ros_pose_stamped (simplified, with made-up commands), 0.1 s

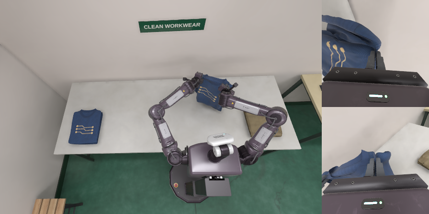R 601 -201 438, 77 -36 -53, -55 -79 -26, 4. L 712 -18 419, 71 -47 -53, 51 -18 84, 4. Base. Camera -110 266 1554, 44 4 -90, -1 -100 -4
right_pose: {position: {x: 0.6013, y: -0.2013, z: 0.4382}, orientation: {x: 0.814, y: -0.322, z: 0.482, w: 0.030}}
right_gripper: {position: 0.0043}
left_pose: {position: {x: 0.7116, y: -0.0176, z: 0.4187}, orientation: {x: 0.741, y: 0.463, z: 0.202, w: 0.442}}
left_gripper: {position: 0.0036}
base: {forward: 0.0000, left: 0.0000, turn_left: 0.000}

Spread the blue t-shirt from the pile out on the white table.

right_pose: {position: {x: 0.6107, y: -0.2118, z: 0.4166}, orientation: {x: 0.816, y: -0.330, z: 0.473, w: 0.034}}
right_gripper: {position: 0.0000}
left_pose: {position: {x: 0.7252, y: -0.0300, z: 0.3971}, orientation: {x: 0.752, y: 0.458, z: 0.196, w: 0.432}}
left_gripper: {position: 0.0000}
